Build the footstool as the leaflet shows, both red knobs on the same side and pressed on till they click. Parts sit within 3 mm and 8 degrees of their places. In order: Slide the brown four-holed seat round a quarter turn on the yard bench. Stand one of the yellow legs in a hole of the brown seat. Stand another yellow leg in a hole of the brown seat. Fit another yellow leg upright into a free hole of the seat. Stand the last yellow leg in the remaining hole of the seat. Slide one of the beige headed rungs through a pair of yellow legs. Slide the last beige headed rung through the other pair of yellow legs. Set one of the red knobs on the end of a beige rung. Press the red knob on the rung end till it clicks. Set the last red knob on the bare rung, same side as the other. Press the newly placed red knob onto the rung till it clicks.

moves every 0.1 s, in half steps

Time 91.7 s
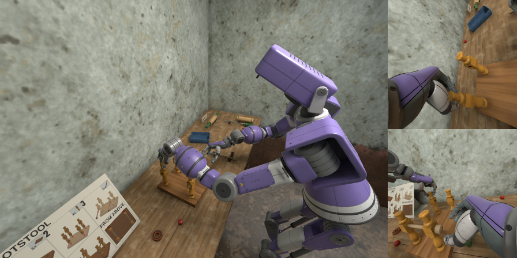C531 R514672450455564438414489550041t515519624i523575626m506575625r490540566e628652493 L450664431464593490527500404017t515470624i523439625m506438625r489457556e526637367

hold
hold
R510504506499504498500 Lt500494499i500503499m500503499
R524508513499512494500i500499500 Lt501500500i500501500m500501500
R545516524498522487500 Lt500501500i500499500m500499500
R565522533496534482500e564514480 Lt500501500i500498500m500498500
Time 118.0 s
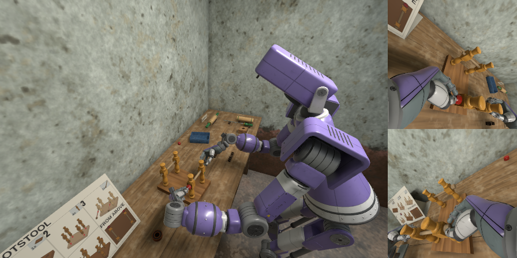C531 R508675444463537415418531549012t518533624i523562625m506557623r490540566e620666466 L483676398558524578572442463000t514456622i524443625m506447623r490459560e547658346

R504500494t501495500i500504500m501520506 L504508503t501515502i500492500m500488502r500501505
R508502507t497497500i501500500m501519505 L496506491t501514502i500492501m501487503r500501504
R513502522t496499500i500499500m501515503 L483498479498502501500t500509501m501486504
R520500537503500501500t497504500i500499500m499494499 L472490474497504504500t500503500m500495501r500500501
R527492554512502501500t498505500i500496500m499487497 L464478486495512512500t500506500i500495500m500494500
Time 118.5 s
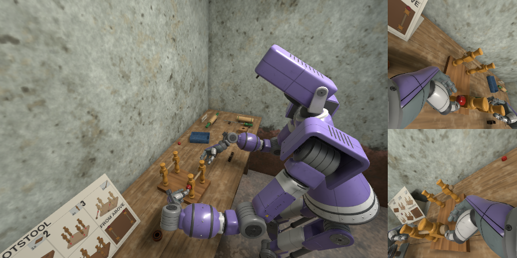C531 R511675448463536414418531548027t516529624i524566625m507576628r490540566e623666469 L480676394560525576572442462024t515472624i524434625m507433625r490460566e543656345

R532486569522502500500t499505500m499487497 L462466505490520521500t500509500i500491500m500492500
R534476583537504498500t500504500i500496500m500490498 L463454534484530530500m500494500
R538470595548508498500i500496500m500493499 L468448558481536538500
R538464599555508499500t500504499i500498500m500497499 L479450575482540545500
R540464599559508498500t501515495i499493498m499493497r500501498 L490454583483542546500
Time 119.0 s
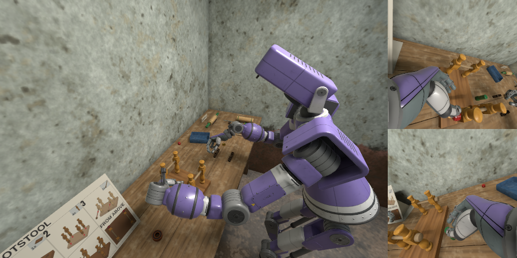C531 R521670471460563434421512560009t515535624i524560625m506559625r490540566e631660482 L472665403567552553574457448041t515481624i524425625m506426625r490460566e529643351

R538462599561508497500t500502500i500499500m500499500r500501500 L502458590484542548500
R537464598561510497500t501507498i499496499m500496499r500500499 L513466594485540550500
R539464601562510499500t499492502i500502501m500503501r500500502 L524470598487542551500
R539466601562508499500m500502501 L533476598489542550500
R538468599562508499500 L541482600491540549500
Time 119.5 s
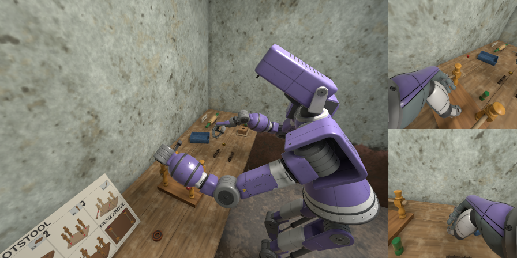C531 R531661499458589481426478564005t515538623i523558625m506558625r490540566e640651493 L475658427550584521564481425041t515481624i524425625m506426625r490460566e526638364

R536470596559508498500t500497501 L549488603492538546500
R534472586555508498500 L558492608493540548500e507500532
R529478573547508499500 L565496609493540548500e499490521
R520484555536506500500 L572500610493540548500e494484519
R513490536522504500500 L576506610494540547500e499486534
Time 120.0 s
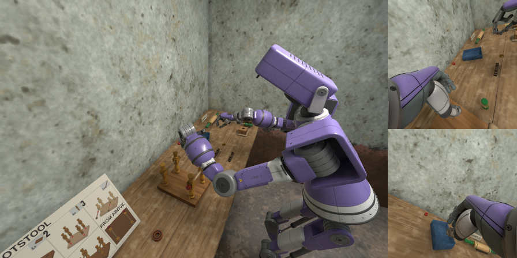C531 R539654521459588525430452553008t515535624i523558625m506558625r490541566e648645497 L489657454512599502538497407041t515481624i524425625m506426625r490460566e527637372

R507496519511502499500 L579510606495538545500
L580512603494536543500
L575512593496532538500
L565512582495528531500
L547510559497520521500
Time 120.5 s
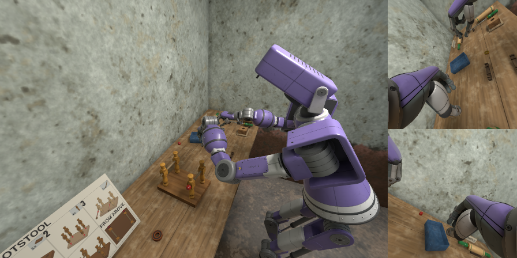C531 R540654524460587529430450551008t515535624i523558625m506558625r490541566e649645497 L507660479476597498508500400041t515481624i524425625m506426625r490460566e532635386

L532506538498514514500
L514504515499506507500
hold
hold
hold
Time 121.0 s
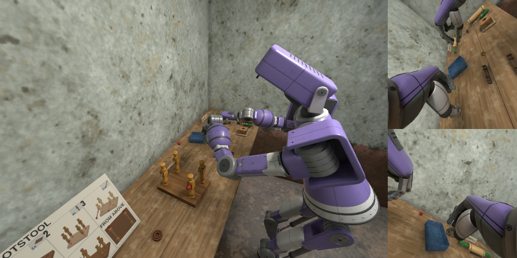C531 R540654524460587529430450551008t515535624i523558625m506558625r490541566e649645497 L511660484469595499501500400041t515481624i524425625m506426625r490460566e534635390

B503499500
B510495500
B520490500
L496504504500500500500 B531485500
L496504506 B541480499
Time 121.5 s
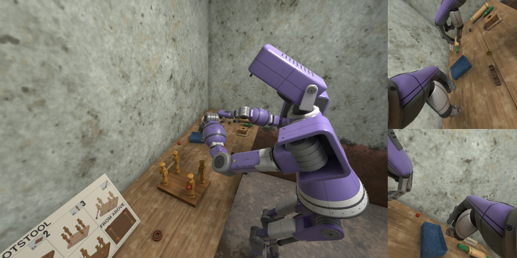C531 R534653532460587529430450551008t515535624i523558625m506558625r490541566e644645504 L505660492469595500501500400041t515481624i524425625m506426625r490460566e529635396

B549477499
B554474500
B558472500
B561470499
B562470499
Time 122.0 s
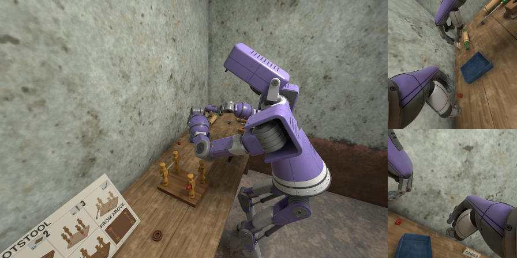C531 R514654559460587529430450551008t515535624i523558625m506558625r490541566e625645529 L485660519469595500501500400041t515481624i524425625m506426625r490460566e509635422

B559471500
B556473500
B549476499
B542480499
B532484500
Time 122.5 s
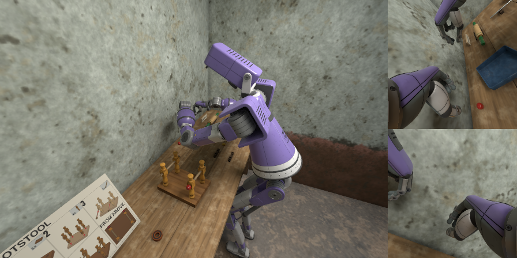C531 R496654582460587529430451551008t515535624i523558625m506558625r490541566e607645554 L467661543469595499501500400041t515481624i524425625m506426625r490460566e490635447

B523489500
B512494500
hold
hold
hold
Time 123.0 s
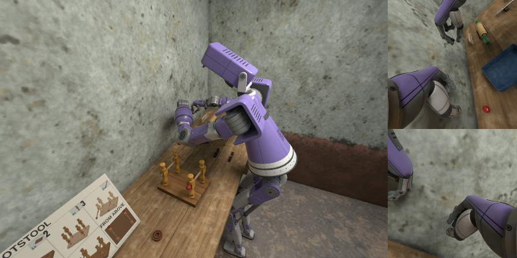C531 R493654586460587529430450551008t515535624i523558625m506558625r490541566e602645559 L465660546469595500501500400041t515481624i524425625m506426625r490460566e486635452

hold
hold
hold
hold
L500510500
L499526498
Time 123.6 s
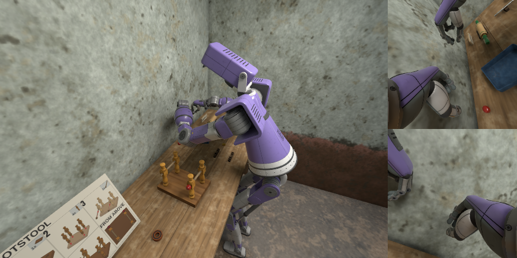C531 R493654586460587529430450551008t515535624i523558625m506558625r490541566e602645559 L464661546469595500501500400041t515481624i524425625m506426625r490460566e486635452

L500548496
L500566496
L502588495
L499598494
L499592494
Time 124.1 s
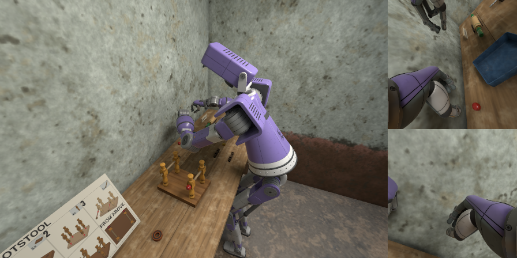C531 R493654586460587529430450551008t515535624i523558625m506558625r490541566e602645559 L464680545469595499501500400041t515481624i524425625m506426625r490460566e491643449

L500578496
L501556497500498500500
L501536497
L499516498
hold
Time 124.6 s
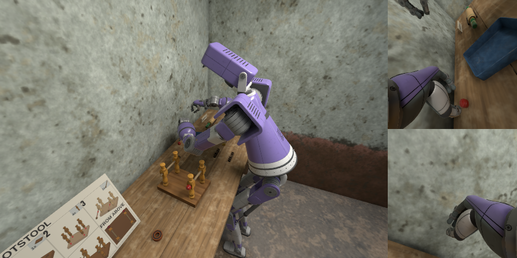C531 R493654586460587529430450551008t515535624i523558625m506558625r490541566e602645559 L464693544469595499502500400041t515481624i524425625m506426625r490460566e494646448

L500500500
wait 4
L501498502
hold
hold
hold
L499508498
